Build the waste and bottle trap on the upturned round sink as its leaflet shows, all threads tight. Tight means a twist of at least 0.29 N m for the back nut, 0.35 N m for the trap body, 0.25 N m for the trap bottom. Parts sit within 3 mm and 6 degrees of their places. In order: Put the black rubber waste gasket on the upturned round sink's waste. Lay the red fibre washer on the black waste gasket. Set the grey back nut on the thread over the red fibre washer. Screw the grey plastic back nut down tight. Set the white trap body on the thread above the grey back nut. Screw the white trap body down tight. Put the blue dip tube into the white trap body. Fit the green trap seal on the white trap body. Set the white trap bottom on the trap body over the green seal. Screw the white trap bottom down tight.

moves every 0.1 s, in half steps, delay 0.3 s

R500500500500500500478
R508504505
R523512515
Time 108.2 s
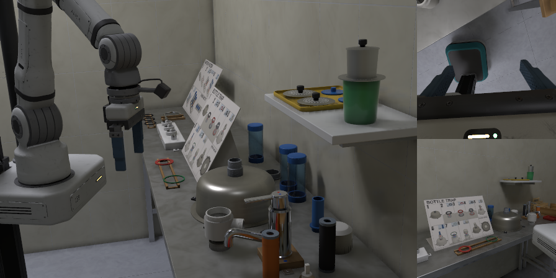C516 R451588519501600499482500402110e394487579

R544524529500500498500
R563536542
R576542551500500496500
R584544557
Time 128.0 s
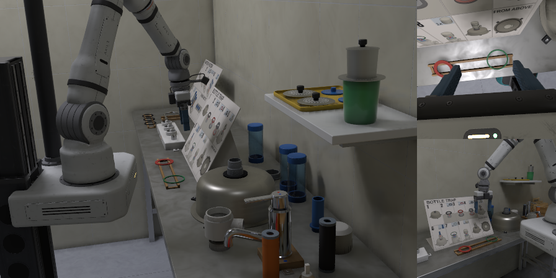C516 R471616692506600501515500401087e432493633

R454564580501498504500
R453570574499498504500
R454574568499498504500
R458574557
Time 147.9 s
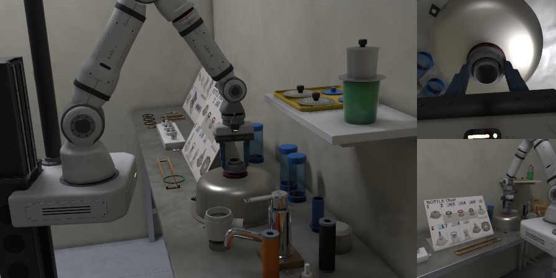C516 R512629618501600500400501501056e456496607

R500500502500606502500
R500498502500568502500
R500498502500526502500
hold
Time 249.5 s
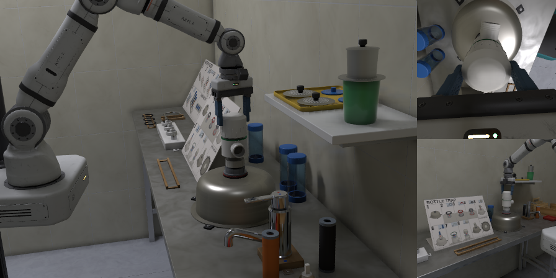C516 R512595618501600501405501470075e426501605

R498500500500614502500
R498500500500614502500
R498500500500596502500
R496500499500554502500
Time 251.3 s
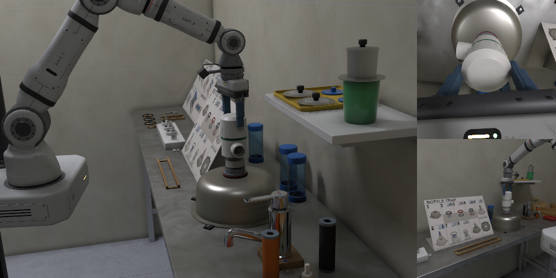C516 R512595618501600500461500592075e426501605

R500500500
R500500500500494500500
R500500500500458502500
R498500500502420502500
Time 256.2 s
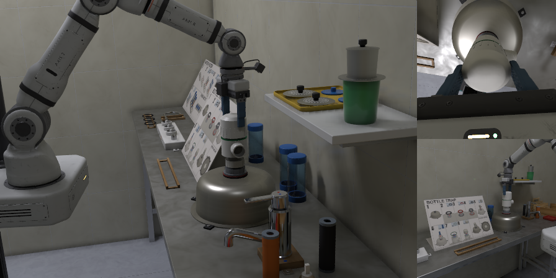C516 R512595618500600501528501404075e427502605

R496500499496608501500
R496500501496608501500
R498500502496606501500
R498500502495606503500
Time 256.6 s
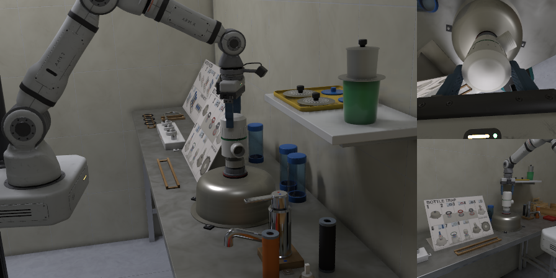C516 R512595618500600502461502408075e427502605

R498500502497608504500
R498500502497608504500
R498500502497608504500
R498500502497608504500
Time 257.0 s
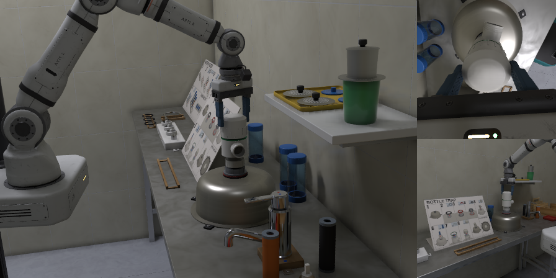C516 R512595618501600501408502460075e426501605

R498500502499608504500
R498500502500608502500
R498500502500606502500
R498500502500602502500
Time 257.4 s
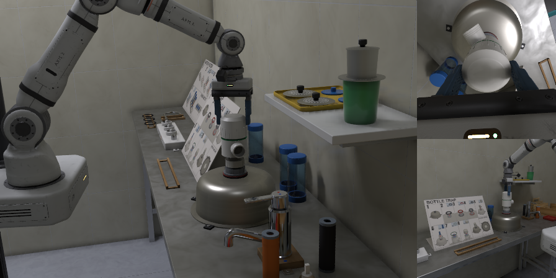C516 R512595618501600500411501545075e426501605

R498500502502568502500
R500500502502528502500
hold
hold
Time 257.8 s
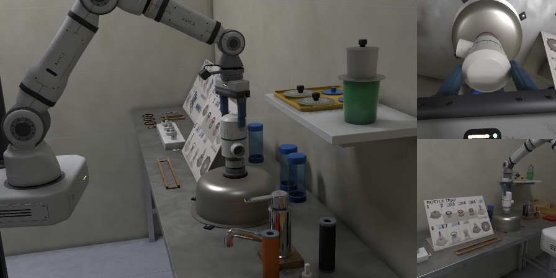C516 R512596618500600499455501589075e427502605

R500500502502500500510
hold
hold
hold
R498500498500494500500
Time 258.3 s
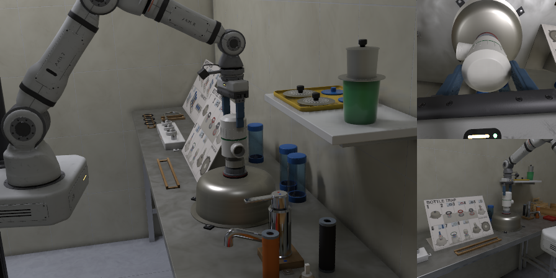C516 R512596618500600499460501592075e427502605

R498500500500462500500
R500500500502422500500
R500498500502398500500
R500500498500394500500
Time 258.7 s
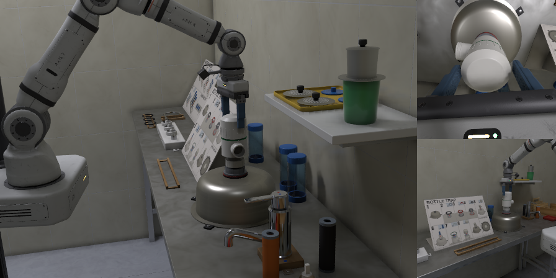C516 R512596618500600500459500591085e427502605

R500500500500394500500
R500500502502392502500
R500498500502392502500
R500498500502394500500
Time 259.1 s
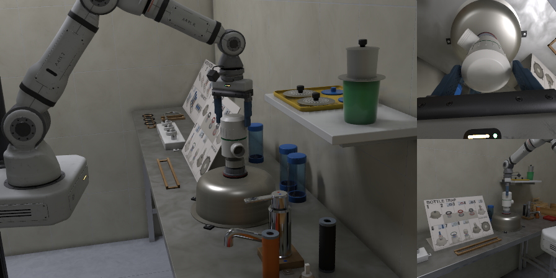C516 R512596618500600500412500548085e427502605

R498498500502394500500
R498500500500394500500
R500500500500394500500
R500500500502394500500
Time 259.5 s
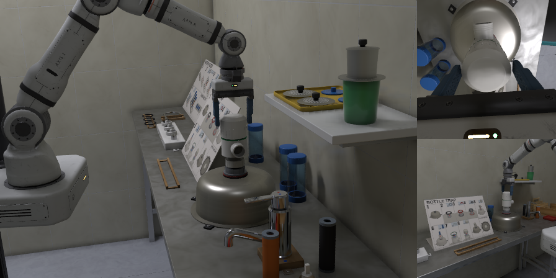C516 R512596618500600500404500473085e427502605

R500500500502392500500
R500500498502392500500
R500500500500394500500
R500500500500394500500
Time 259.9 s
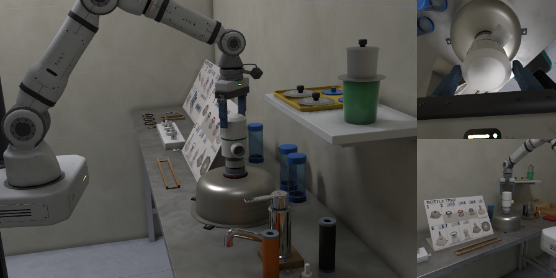C516 R512596618500600500450500414085e427502605

R500500500500394500500
R500498500502394500500
R500498500502394500500
R498500500500392500500
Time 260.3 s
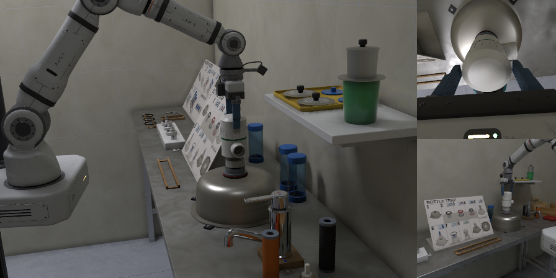C516 R512596618500600500524500403085e427502605

R498500500500392500500
R500500500500394500500
R500500500502394500500
R500500500502398500500
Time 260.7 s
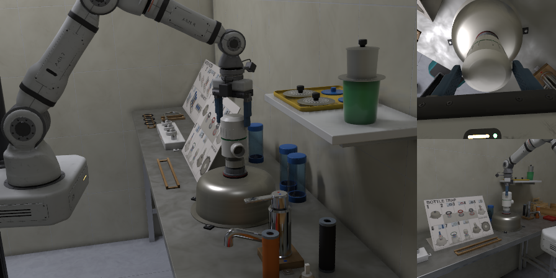C516 R511596618500600500590500456085e427502605

R500500500500432500500
R500498500500472500500
hold
hold
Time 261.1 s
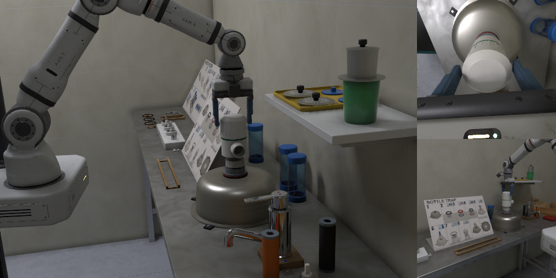C516 R511596618500600500598500521085e427502605

R500500500500500500478
hold
hold
hold
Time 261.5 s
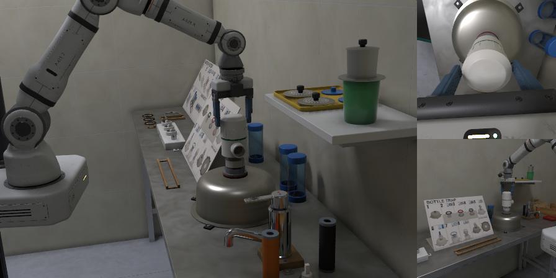C516 R512596618500600500594500533085e427502605

R498500500500506500500
R498500500500540500500
R498500500498580500500
R498500500498602500500
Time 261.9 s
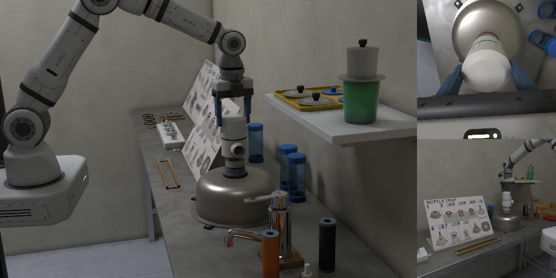C516 R512596618500600500594500533075e427502605

R498500500498606500500
R498500500498606500500
R498500500498606500500
R498500500498606500500
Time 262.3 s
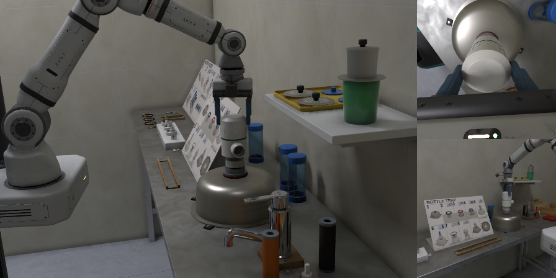C516 R512596618500600500597500477075e427502605

R498500500498606500500
R496500499498606500500
R496500499496608501500
R496500499496608501500
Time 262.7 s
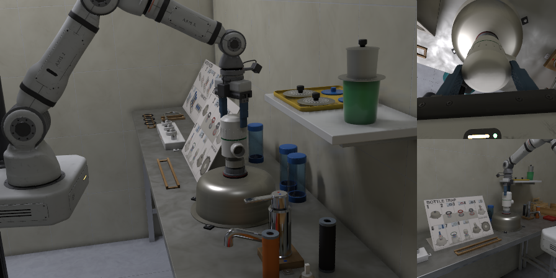C516 R512596618500600501554501416075e427502605

R496500499496606501500
R496500499496606501500
R496500501496606501500
R496500501496606501500
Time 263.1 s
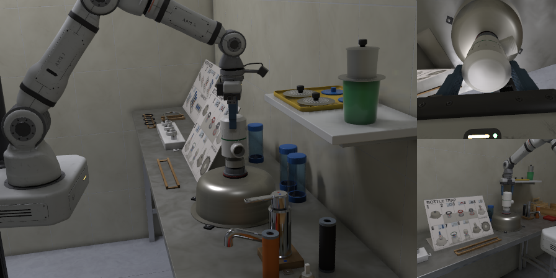C516 R512596618500600501480501402075e427502605

R496500501496606501500
R498500502495606503500
R498500502497606504500
R498500502497608504500
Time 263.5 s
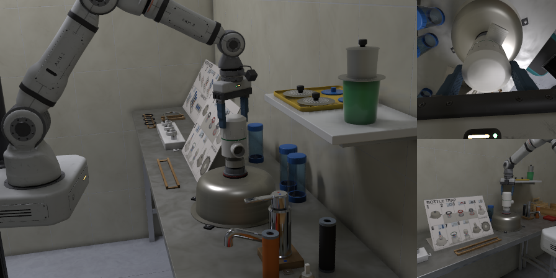C516 R512596618501600501413502451075e426501605

R498500502499606504500
R498500502499592504500
R498500502500574502500
R498500502500556502500
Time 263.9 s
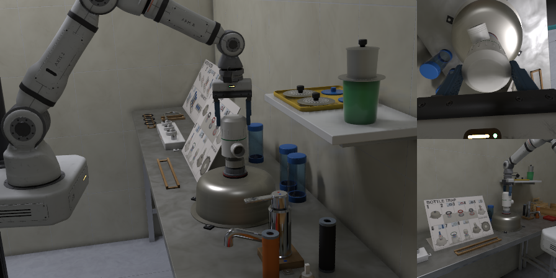C516 R512596618501600500401501517075e427502605

R498500502502544502500
R498500502502532502500
R498500502502524502500
R500500502502518502500
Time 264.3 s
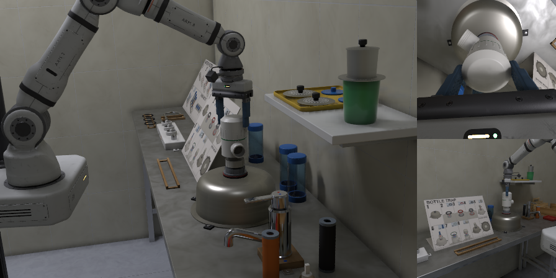C516 R512596618501600500421501562075e427502605

R500500502502516502500
R500500502502512502500
hold
hold
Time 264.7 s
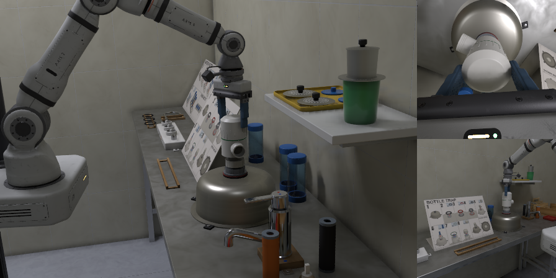C516 R512596618501600500432501574075e427502605

R500498502502504502521
hold
R500496502
R498494500
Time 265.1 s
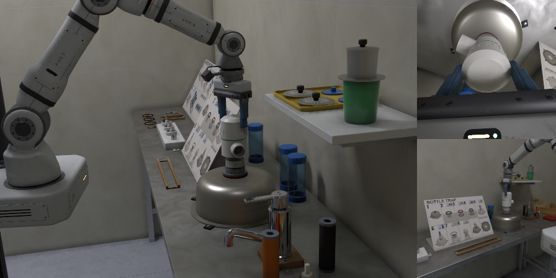C516 R512596618500600499434501576076e427502605

R498480500
R498462500500498500500
R494446499500488500500
R488438496500472500500
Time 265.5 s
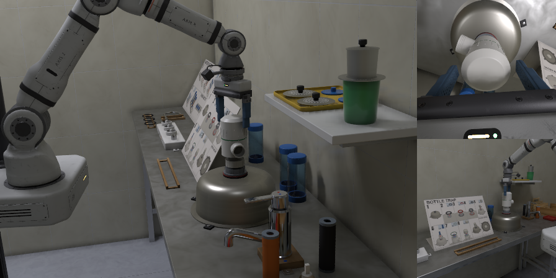C516 R511595618499600500435500576096e427502605

R471440494500446500500
R455448492502424500500
R443460492502412500500
R439470489502408500500
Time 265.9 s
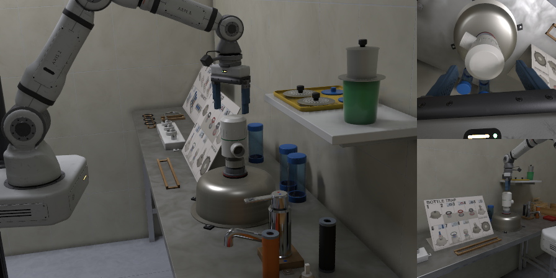C516 R509583618500600500421500561096e421498604

R437480489500406502500
R437484489500408502500
R435486491500412500500
R437488491502420500500
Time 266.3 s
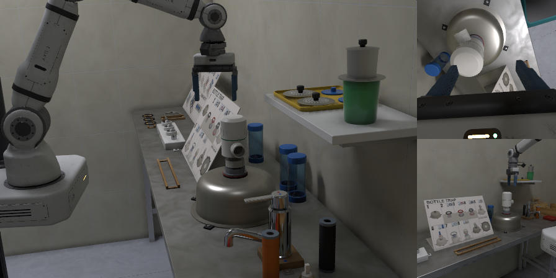C516 R498576616500600500400500509096e411493603

R447490492500440502500
R461494492500460502500
R478498497500480502500
hold
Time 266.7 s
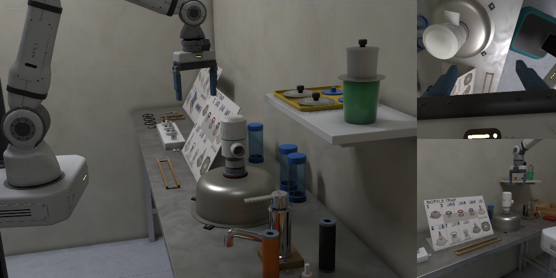C516 R484574614500600500413501451096e398488601

hold
R502500500500500500500
hold
hold
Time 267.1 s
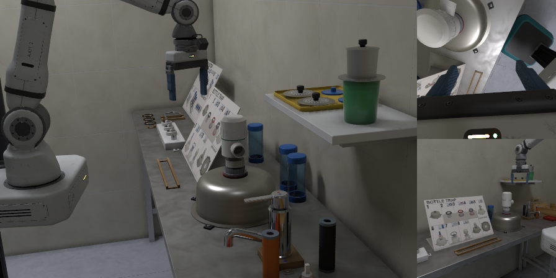C516 R481573613500600500420500440096e394486600

hold
hold
hold
hold
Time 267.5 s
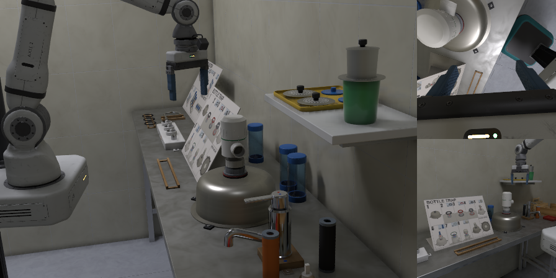C516 R481573613500600500420500440096e394486600

hold
hold
hold
hold
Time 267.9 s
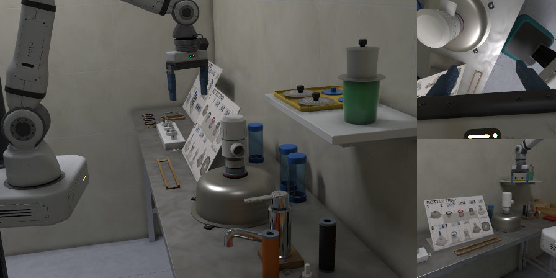C516 R481573613500600500420500440096e394486600

done
